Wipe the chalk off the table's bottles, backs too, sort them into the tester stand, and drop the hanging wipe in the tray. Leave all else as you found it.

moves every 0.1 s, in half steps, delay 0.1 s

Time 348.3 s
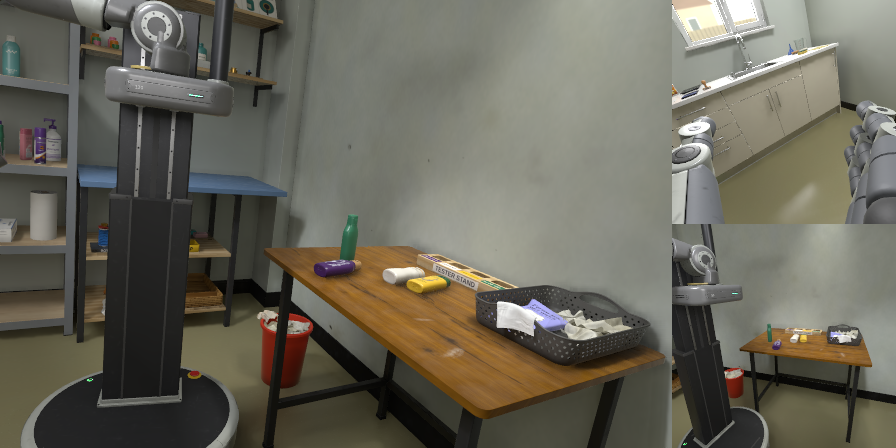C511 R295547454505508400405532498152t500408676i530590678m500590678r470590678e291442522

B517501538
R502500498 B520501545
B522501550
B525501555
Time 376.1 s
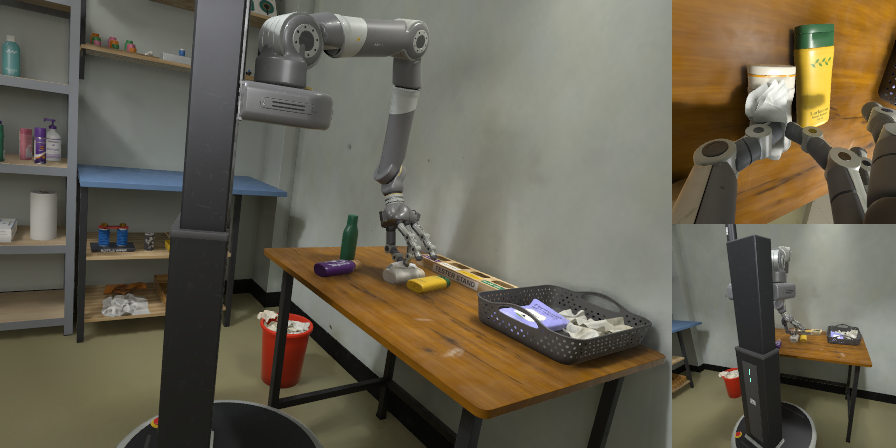C511 R567587581525589462549455426000t500487675i530595676m500509678r470595676e541430581

R517500509
R489500491
R466500475
R450500466
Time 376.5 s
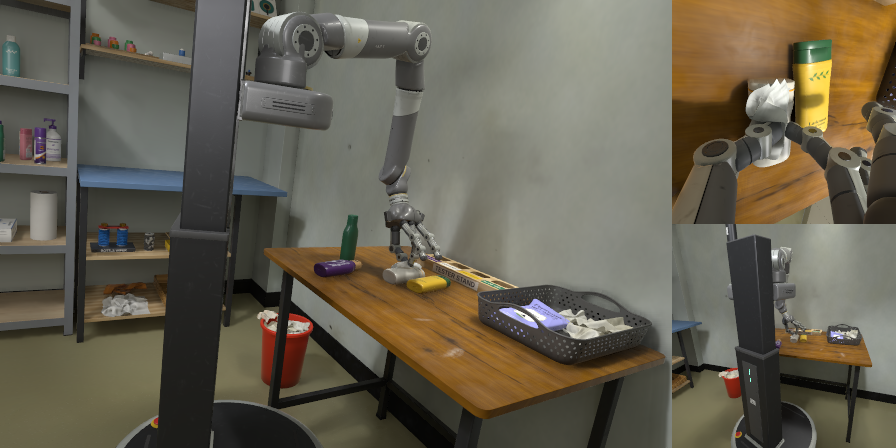C511 R569587583524589462549455426000t500487675i530595676m500509678r470595676e543431580

R446500466
R460502475
R481500485
R495494492
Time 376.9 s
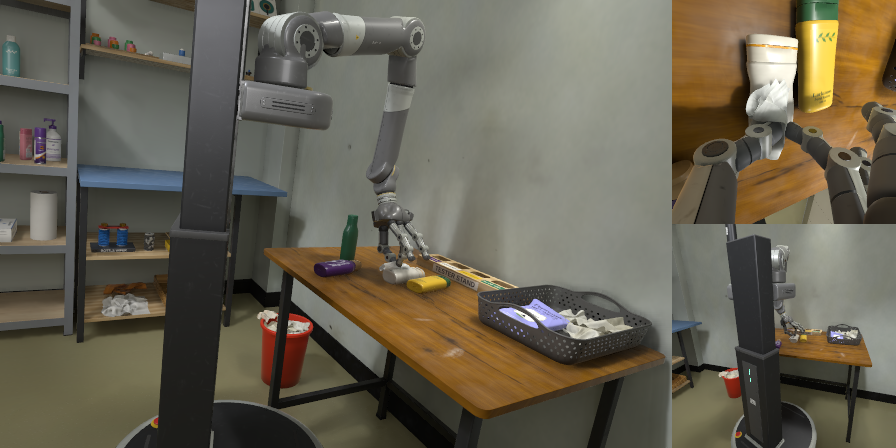C511 R558586576525589462549455426000t500487675i530595676m500509678r470595676e539428583

R503490492
R509496487
R515508485
R528510500
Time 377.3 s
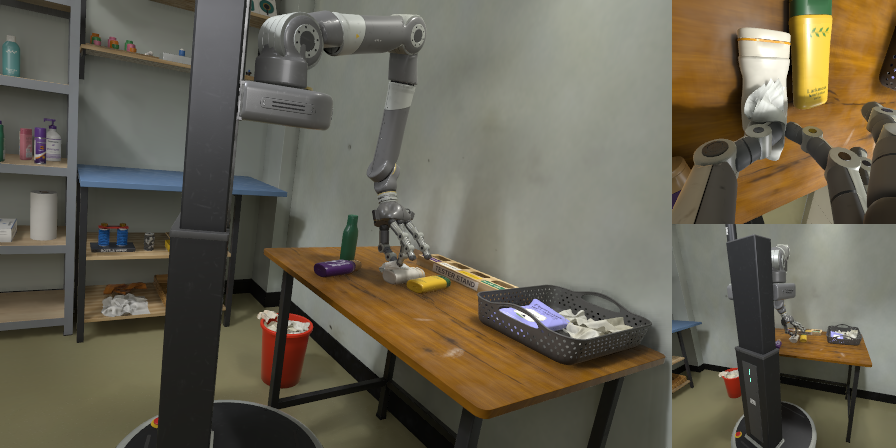C511 R559586574525589462549455426000t500487675i530595676m500509678r470595676e539426582

R543506519
R552504530
R554504534
R538502525
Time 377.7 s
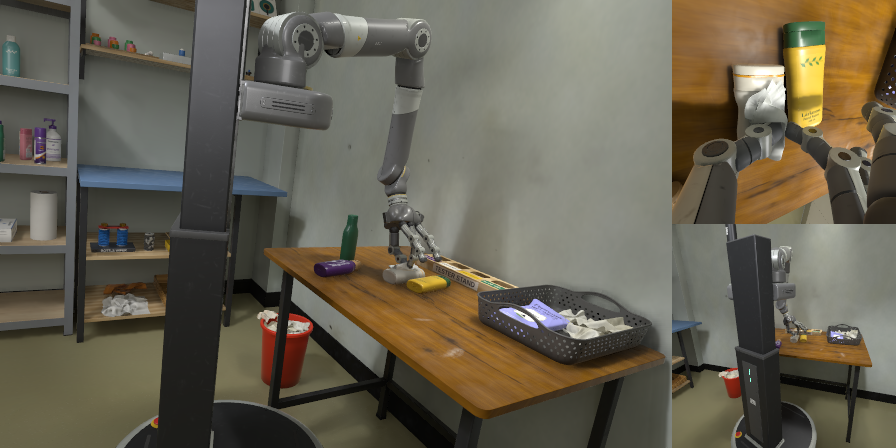C511 R569587578525589462549455426000t500487675i530595676m500509678r470595676e542429579

R515500511
R487502491
R464502475
R448500468
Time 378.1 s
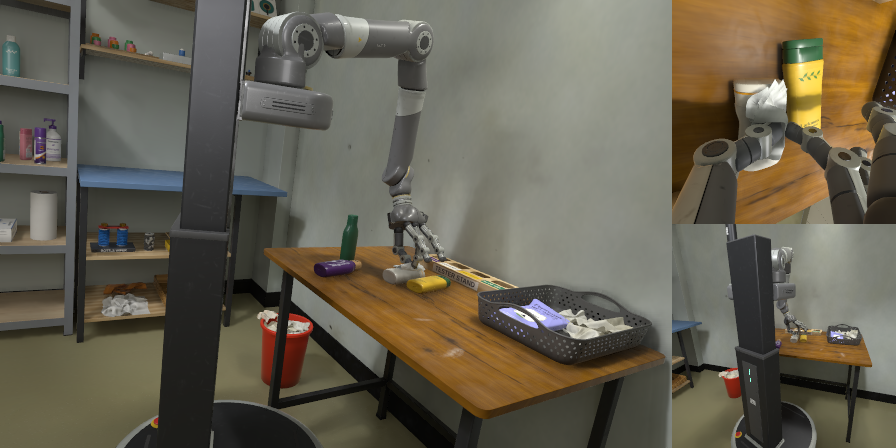C511 R571587579525589462549455426000t500487675i530595676m500509678r470595676e544431578

R446500466
R462502473
R483502489
R512502507
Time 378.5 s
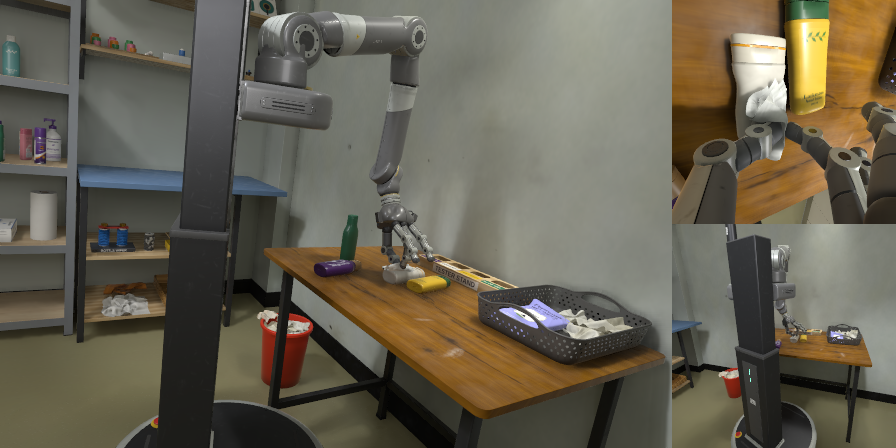C511 R561586573525589462549455426000t500487675i530595676m500509678r470595676e540428582

R534502523
R550504532
R554504534
R538502525
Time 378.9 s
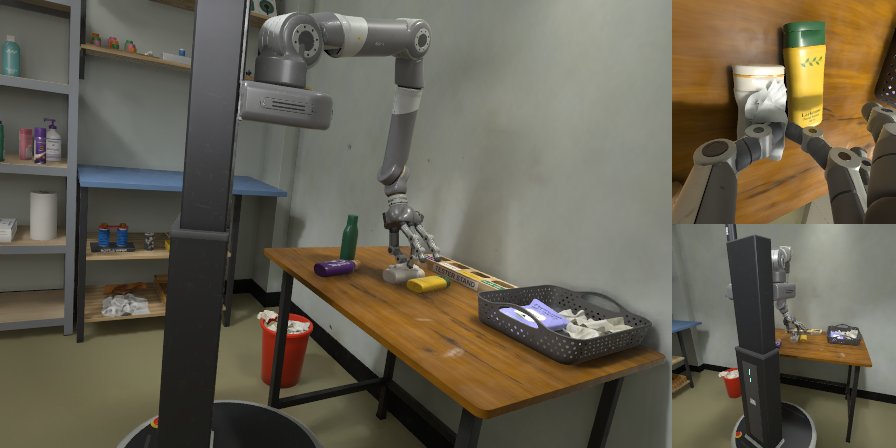C511 R569587578525589462549455426000t500487675i530595676m500509678r470595676e542430579

R517502511
R488500493
R464500475
R448500466
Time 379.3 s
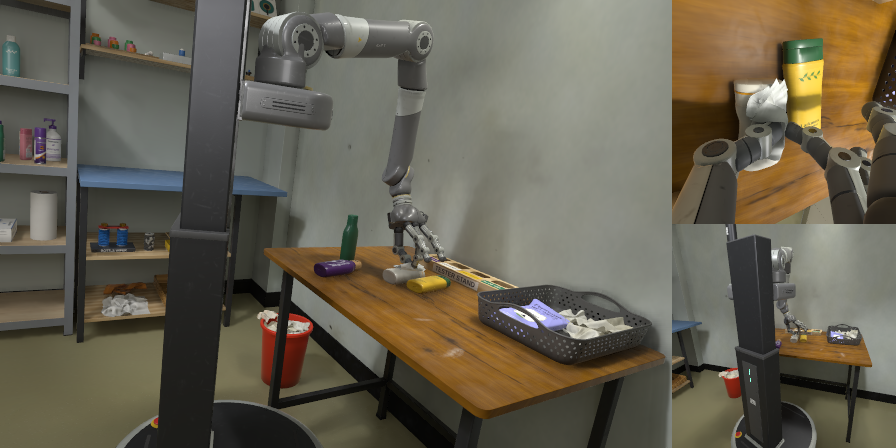C511 R570587579525589462549455426000t500487675i530595676m500509678r470595676e544431578

R446500466
R462502475
R481502487
R492502493
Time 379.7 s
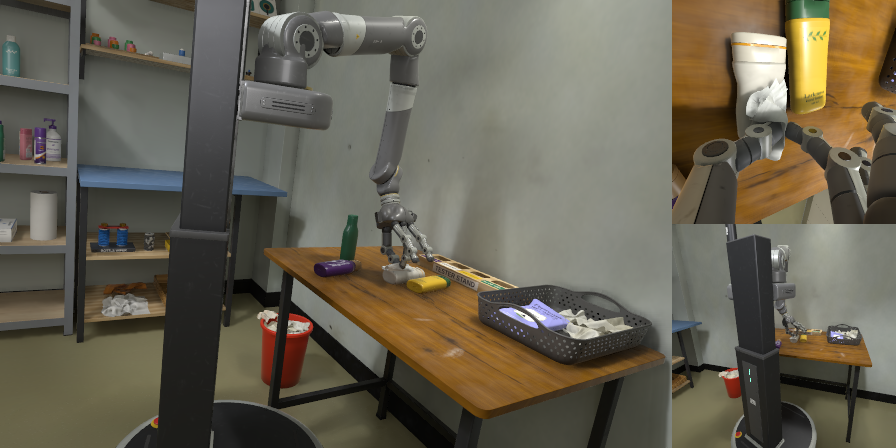C511 R561586573525589462549455426000t500487675i530595676m500509678r470595676e540428582

R498502498
hold
hold
R494492502
R484480503
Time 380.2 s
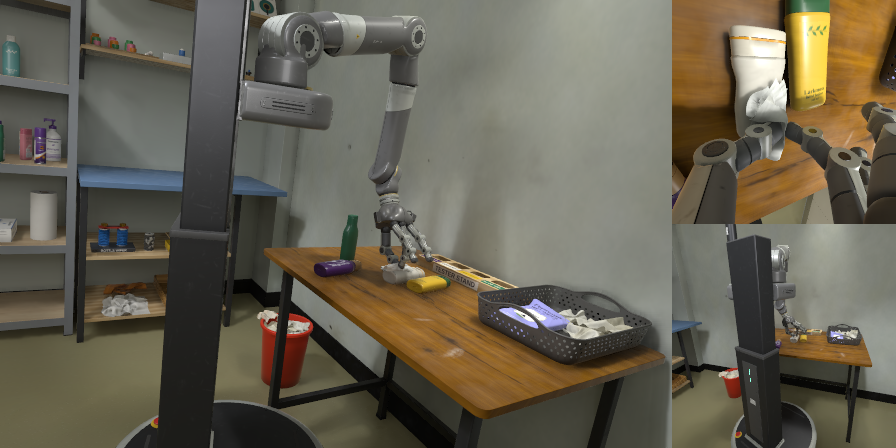C511 R560586572525589462549455426000t500487675i530595676m500509678r470595676e539427582

R467468508
R447460510
R427456513
R409458515500500500500
